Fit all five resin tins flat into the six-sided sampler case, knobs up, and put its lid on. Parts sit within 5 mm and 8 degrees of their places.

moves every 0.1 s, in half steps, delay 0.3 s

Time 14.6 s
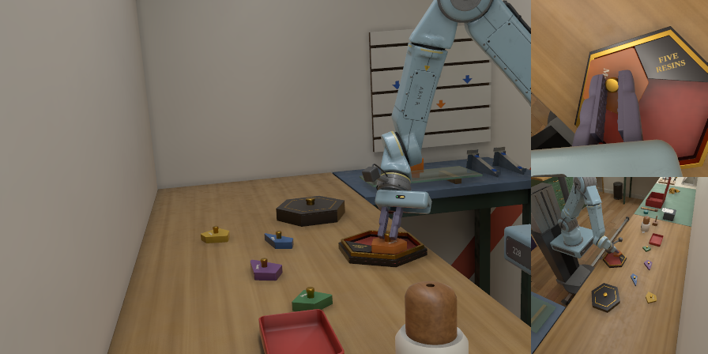C511 R555587518468578446413500550012e598472531

R498508496
R498506496
R498506499
R498504499
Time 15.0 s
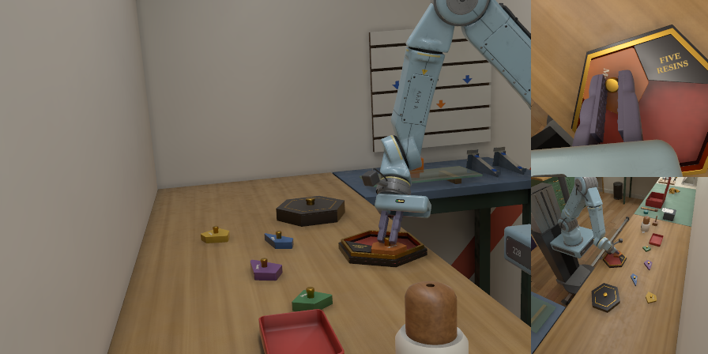C511 R554590518468578446413500550012e596474531

hold
hold
R497500501500500500512
R496500502
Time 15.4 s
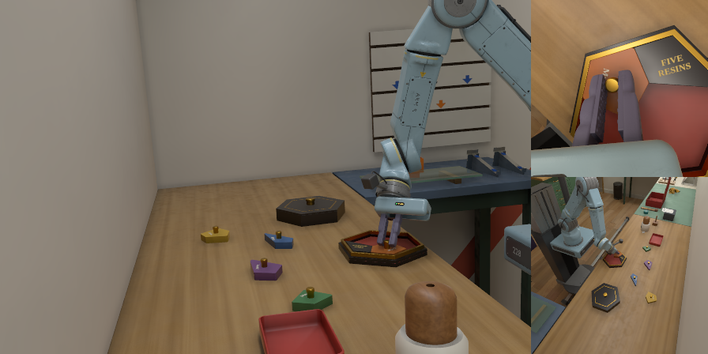C511 R554591518468578445413500550012e595475531

hold
hold
hold
hold
hold
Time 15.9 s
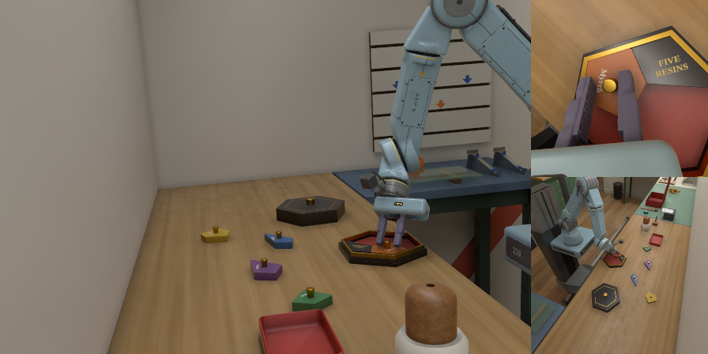C511 R554591518469578445413500550024e595475531

R500486504
R497472505500502500500
R480460486500512500500
R461458460501522498500
R449468440503530499500
